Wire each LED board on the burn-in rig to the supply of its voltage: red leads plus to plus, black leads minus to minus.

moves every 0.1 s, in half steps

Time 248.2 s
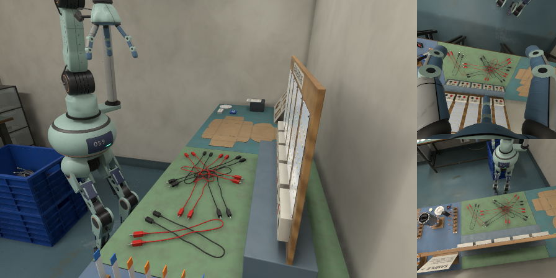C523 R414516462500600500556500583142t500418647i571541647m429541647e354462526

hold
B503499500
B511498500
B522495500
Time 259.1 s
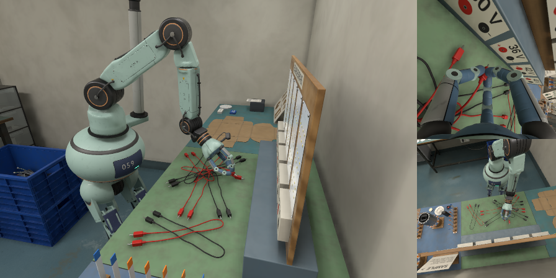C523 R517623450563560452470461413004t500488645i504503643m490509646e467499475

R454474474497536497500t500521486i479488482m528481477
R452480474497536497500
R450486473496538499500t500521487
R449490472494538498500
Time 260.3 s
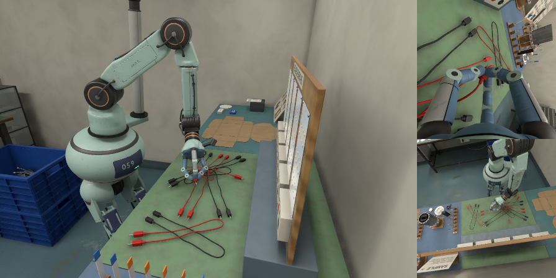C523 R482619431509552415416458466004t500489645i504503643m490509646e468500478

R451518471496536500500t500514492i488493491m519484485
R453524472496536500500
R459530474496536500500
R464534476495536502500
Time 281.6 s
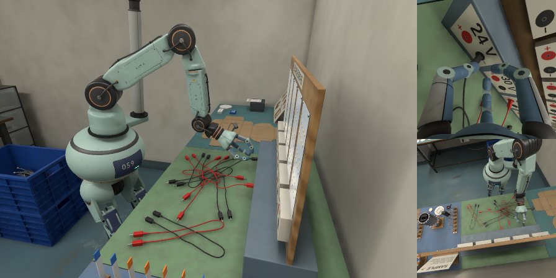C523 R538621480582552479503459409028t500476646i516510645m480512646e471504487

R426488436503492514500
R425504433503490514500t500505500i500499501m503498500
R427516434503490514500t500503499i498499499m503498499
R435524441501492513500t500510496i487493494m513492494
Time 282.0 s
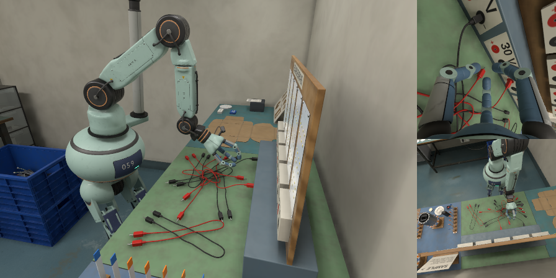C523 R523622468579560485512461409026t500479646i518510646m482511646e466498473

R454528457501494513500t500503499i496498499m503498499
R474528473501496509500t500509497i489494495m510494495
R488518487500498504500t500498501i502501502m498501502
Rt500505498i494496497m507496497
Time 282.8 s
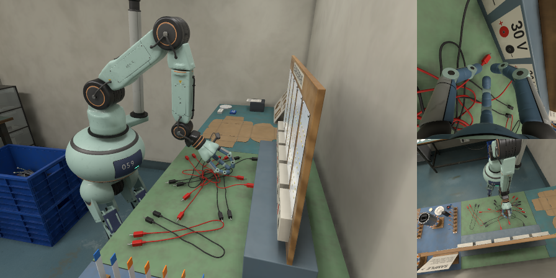C523 R517628461575565488518463409020t500482647i515509646m484509646e466500465

R542518490501496498500t500499500
R542526490
R530530494
R523526496
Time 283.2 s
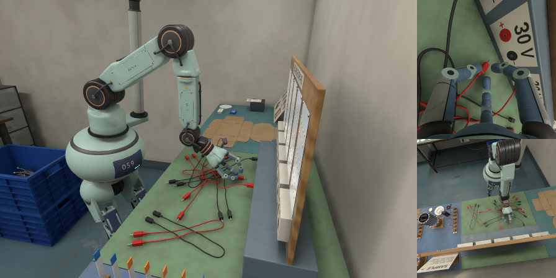C523 R525634459576565489519463409022t500481646i516509646m484510646e469506463

R518518498
R513512499
R510506497t500505500i496498500m504498500
R505506498
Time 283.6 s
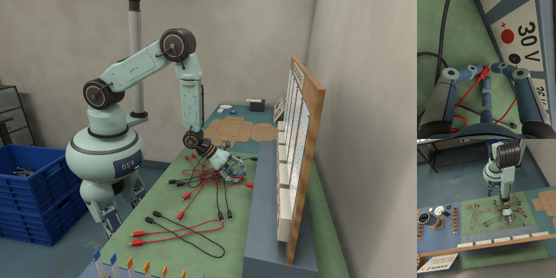C523 R528636459576565489519463409020t500483646i516509646m484510646e471508463

R503506499m504498500
R500506500t500499500i496498500m499500500
R500508500i496498500m499499500
Rt500501500i498499499m502497499
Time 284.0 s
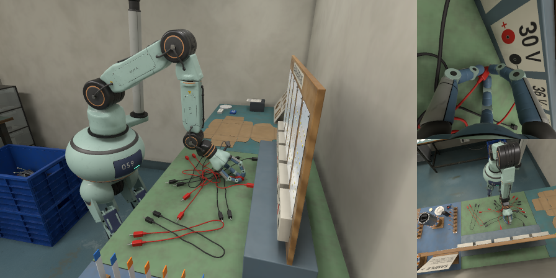C523 R528636459576564489519463409012t500486645i510506647m487510646e471509463

Rt500505498i494497496m507494496
Rt500508496i490494493m512491493
Rt500509496i490494493m513490492
R498498499i492496496
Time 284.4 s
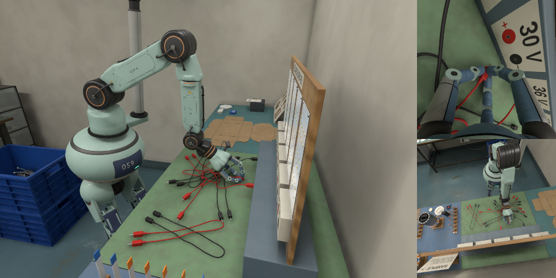C523 R528636459576564489519463409007t500488645i507504644m489509646e471509463

R496490499t500508497m511490493
R494478500t500507497i495498497m509491494
R493472502t500505498i499499499m507492496
R495482502
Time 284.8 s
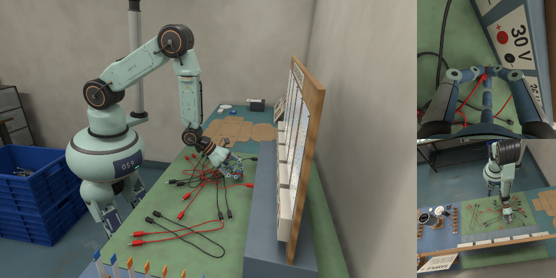C523 R527632459576564489519463409007t500488646i506503643m488509646e469505464

hold
R500500500t500506497i498500499m507491495
hold
R502498501499500497500t500508496i496499498m509490494
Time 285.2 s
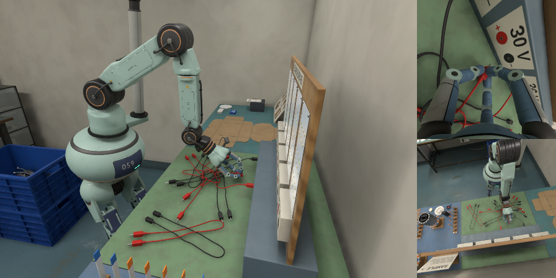C523 R527632459576565489519463409007t500487646i506504643m488509646e469505464

R508492507498504489500t500513493i490494494m516486489
R517486517497508480500t500516491i487493491m519484486
R527484530495510474500t500516491i487493491m520484486
R534486534493512472500t500518490i487493491m521483484
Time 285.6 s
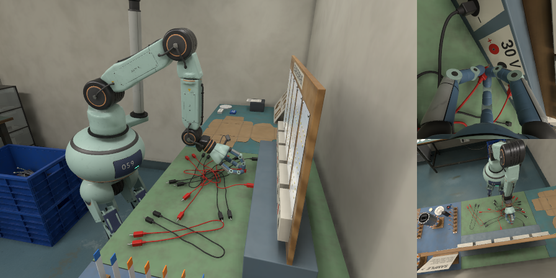C523 R532628463584552483507458409005t500488645i505503643m489508646e472508468

R533492527493510474500t500520488i484491488m523482481
R526498516493508478500t500518490i487493491m521483484
R515500506497506486500t500516491i489494493m519483486
R506502502
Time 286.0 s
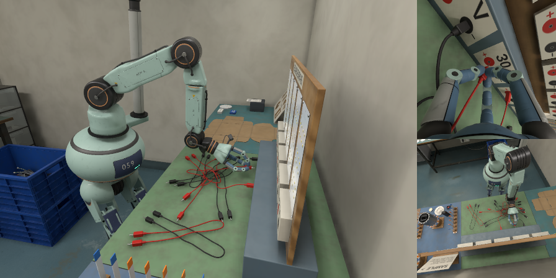C523 R536628466589540477497455411005t500488645i504503643m489508646e477515475

Rm519483485
R500500500
hold
hold
R504500500500498504500
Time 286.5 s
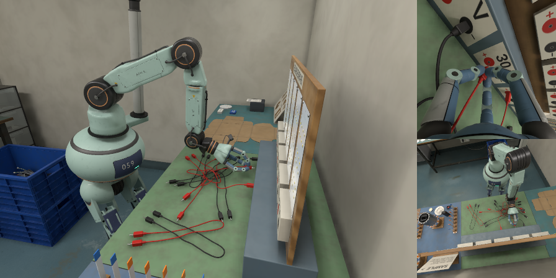C523 R536628466589540477497455411005t500488645i504503643m489508646e477516475

R509500499
R513500499500500504500t499517490i490494493m519482484
R516502497501500503500
R519502494
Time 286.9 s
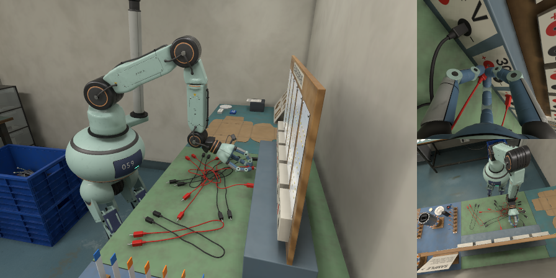C523 R539628466588542478499456410004t500488645i504502642m488508646e476514475

R522502493t499518489i489494492m520481483
R526502493t499520487i487492490m523480480
R526502493t499523486i485491489m526479478
R524504494i480489483m529483477
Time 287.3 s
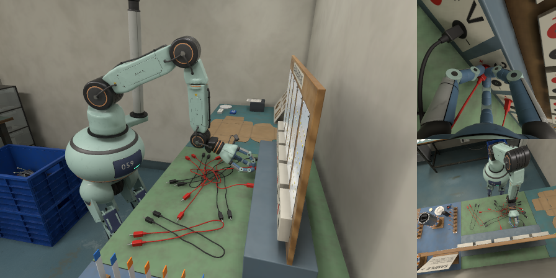C523 R542628465588543478499456410004t500488645i504502642m488507646e476515474

R514504497
R505504498
R498504499
R497504501
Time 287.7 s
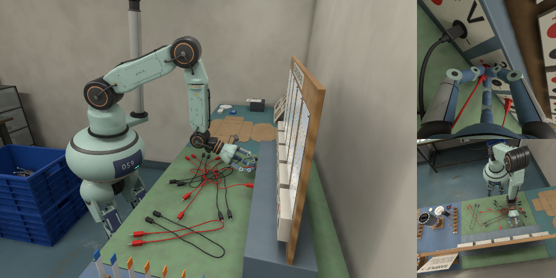C523 R542628465588542478499456410004t500488645i504502642m489508646e476515474

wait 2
R503502499t500517490i484490487m522485484
Rt500506497i494496496m508494496
Rt500499500i501501500m499500500
R498498499499498502500t500497500i503502500m498502500
R485480505500486506500t500495500i505503501m496502500
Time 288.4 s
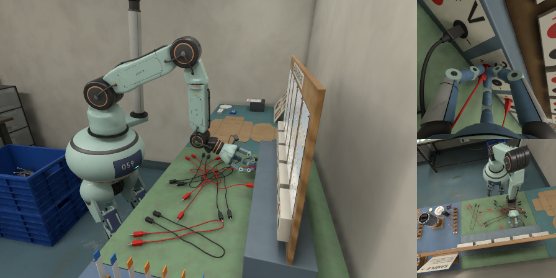C523 R542628465588543478499455410008t500486646i505503642m487510646e476514474

R467462515503472510500t500491500i512507503m493503500
R452456537502466511500t500492501i512506504m492503500
R445464561501464513500i510505503m495501500
R448488581500464513500i506503502m498500500
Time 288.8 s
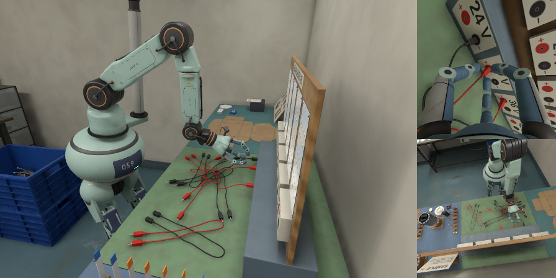C523 R532620474587550499523457413027t500478646i517509646m480513646e469502471

R454512589500464513500t500503500i500500501m503497500
R456526588500464513500
R457532580500464513500t500501500i500501500m501499500
R466532562498464512500t500505498i493496497m506497497
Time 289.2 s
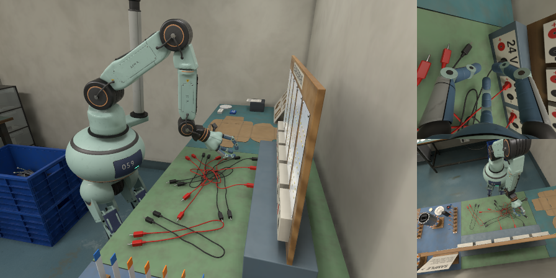C523 R523623491581557517546459421024t500480646i517510647m482510646e469501475

R476526540498466512500t500499500i499500500m501500500
R489516519499478508500t500505499i494496498m506497498
Rt500508497i490494495m510494495
Rt500511495i486492492m513492493
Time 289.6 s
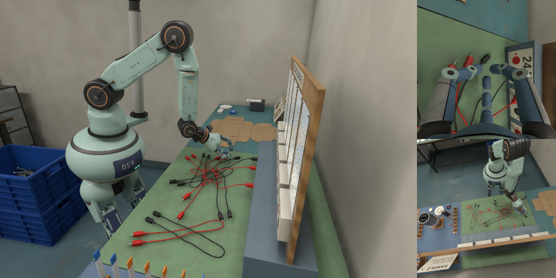C523 R519628499572562531563461432013t500485645i512507644m488507644e469502474

Rt500496502i505503503m496502503
R502500501i510506505
R510502508500510500500t500492504i510506505
R520506516500522500500
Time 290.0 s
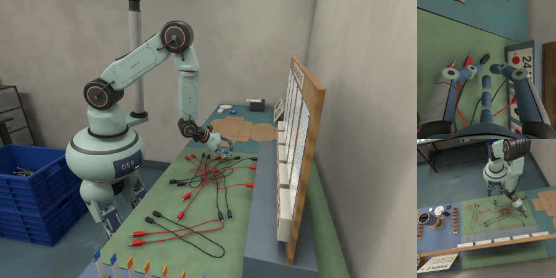C523 R520628499573562529561462430019t500482646i515509646m485508646e470502475

R525508520499526502500
R525510518499524502500
R523520513500516500500
R523528507
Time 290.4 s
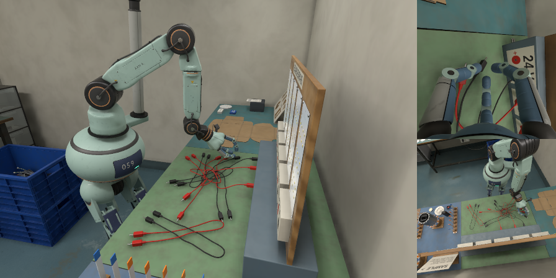C523 R525631503576563517549462422022t500481647i516509646m484509647e472505484

R522526504
R518520504
R512512502
R510506502t500505500i496498500m505497500
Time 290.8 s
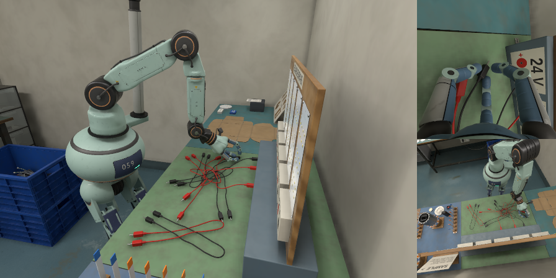C523 R529636503576563517549462421021t500482646i516509646m484509647e474510485

R506504500
R502506501t500505500
R500506500t500499500i496498500m501499499
R500508500i496498500
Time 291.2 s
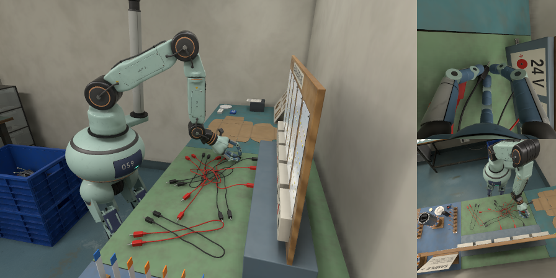C523 R530636504576562517549462421014t500486647i513507646m487509648e475510485

R501508498t500502499i499499499m504496498
Rt500506498i495497496m509493496
Rt500510496i491494493m514490492
Rt500510495i489494493m515489491
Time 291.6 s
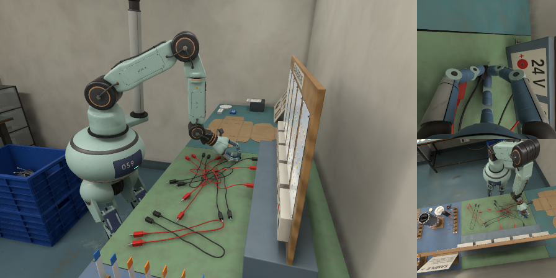C523 R530636504576562517548462421009t500487646i509505644m488509647e475511485

R499498497t500509496i493496496
R496490499m513488491
R492478499t500507497i497499499m511489493
R492472499t500506497i500501501m508490494
